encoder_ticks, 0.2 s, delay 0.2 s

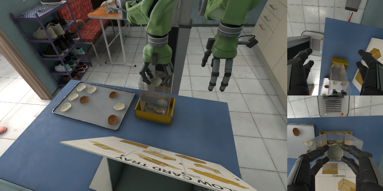R joints -35 -19 68 60 123 144 68, 403 29 197, -1 -2 -100, -1 100 -2, 31, tips 18 -23 146, 18 24 146, -18 24 147, -18 -24 147. L joints 6 -46 72 90 114 155 -64, 356 228 216, 0 0 -100, 99 15 0, 120, tips 19 68 146, 18 -68 147, -18 -68 147, -18 68 146. Torso joints 813. Base. Camera 814 107 555, -65 -21 -73, -26 97 -5
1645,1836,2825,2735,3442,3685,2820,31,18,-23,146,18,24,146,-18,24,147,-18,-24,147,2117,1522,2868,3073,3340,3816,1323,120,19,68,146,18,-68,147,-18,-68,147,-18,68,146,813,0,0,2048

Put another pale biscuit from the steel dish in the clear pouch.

1648,1884,2627,2792,3578,3496,2952,16,18,-20,146,18,21,146,-18,21,147,-18,-22,147,2118,1524,2868,3071,3341,3816,1323,120,19,68,146,18,-67,147,-18,-68,146,-18,68,146,813,0,0,2048
